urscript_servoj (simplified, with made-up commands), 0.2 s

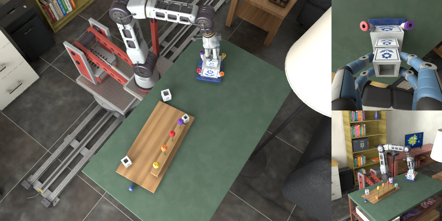R joints -22 -14 104 1 74 -95, 660 145 1011, 26 12 -96, -45 89 -1, 50, tips 18 -32 147, 18 33 146, -18 33 146, -18 -33 146. Torso joints 108. Base. Camera 973 -659 2158, -26 32 -91, 81 59 -2
servoj([-0.3815, -0.2526, 1.8167, 0.0155, 1.2854, -1.6557])
rq_move(154)
set_thumb([0.018, -0.032, 0.147])
set_index([0.018, 0.033, 0.146])
set_middle([-0.018, 0.033, 0.146])
set_ring([-0.018, -0.033, 0.146])
set_torso([0.108])
set_base([0.000, 0.000, 0.0000])

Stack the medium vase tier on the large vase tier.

rq_move(119)
set_thumb([0.018, -0.042, 0.147])
set_index([0.018, 0.042, 0.146])
set_middle([-0.018, 0.042, 0.146])
set_ring([-0.018, -0.042, 0.146])
